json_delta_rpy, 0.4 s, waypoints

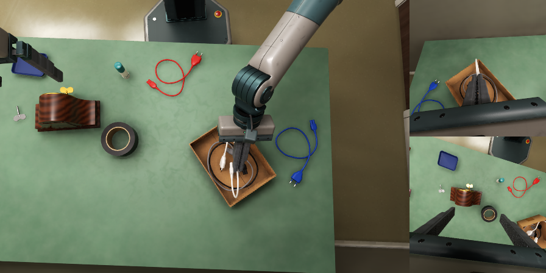R 658 -352 354, 0 0 -100, 0 100 0, 128. L 890 124 186, 61 -8 -79, -5 -100 7, 3. Camera 903 27 906, -14 2 -99, 9 100 0

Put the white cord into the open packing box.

{"right": {"position": {"x": -0.1, "y": -0.1, "z": -0.1}, "rotation": {"roll": -0.1, "pitch": -0.1, "yaw": 0.0}}, "left": {"position": {"x": 6.2, "y": 21.8, "z": -102.6}, "rotation": {"roll": 6.3, "pitch": 5.6, "yaw": -8.1}, "grip": 0.00}}
